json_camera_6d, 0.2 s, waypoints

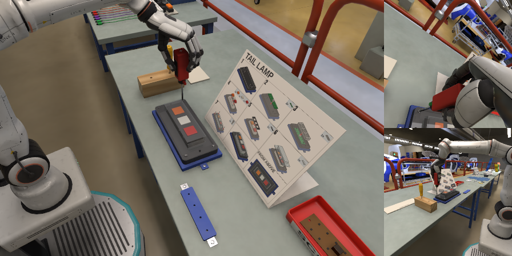R -41 -225 884, 8 77 63, 99 -13 3, 36, tips 10 41 174, 30 94 177, 7 103 178, -18 93 173, -39 96 155. Base. Camera 1533, 0 -70 -72
{"arm": {"position": [-0.041, -0.225, 0.884], "rotation": [-0.103, -0.622, 0.776, 0.991, -0.127, 0.029], "gripper": 0.036, "thumb": [0.010, 0.041, 0.174], "index": [0.030, 0.094, 0.177], "middle": [0.007, 0.103, 0.178], "ring": [-0.018, 0.093, 0.173], "little": [-0.039, 0.096, 0.155]}, "base": [0.000, 0.000, 0.000]}

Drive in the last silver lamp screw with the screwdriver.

{"arm": {"position": [-0.042, -0.223, 0.884], "rotation": [-0.202, -0.612, 0.765, 0.977, -0.184, 0.110], "gripper": 0.021, "thumb": [0.031, 0.076, 0.163], "index": [0.029, 0.078, 0.173], "middle": [0.006, 0.090, 0.175], "ring": [-0.018, 0.093, 0.173], "little": [-0.039, 0.097, 0.155]}, "base": [0.000, 0.000, 0.000]}
